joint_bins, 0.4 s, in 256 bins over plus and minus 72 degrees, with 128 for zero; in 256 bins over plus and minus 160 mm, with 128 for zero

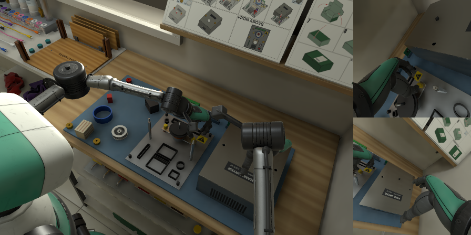R joints 128 54 -91 96 87 -77 33, 581 -208 259, 0 -1 -100, 98 19 0, 96, tips 15 -12 123, 21 106 124, 4 106 125, -13 107 122, -28 104 102. L joints 101 30 -88 89 61 -69 55, 625 37 71, -1 -1 -100, -98 18 1, 34, tips 15 -22 125, 24 -71 125, 7 -72 126, -10 -40 66, -22 -39 59. Torso joints 186. Base. Camera 179 -357 811, 44 50 -75, 78 -62 4

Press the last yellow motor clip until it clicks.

128 128 128 128 128 128 128 255 128 128 128 128 128 128 128 128 128 128 128 128 128 128 128 127 126 127 124 128 130 127 92 128 128 128 128 128 128 128 128 128 128 128 128 128 128 128 128 128 128 128
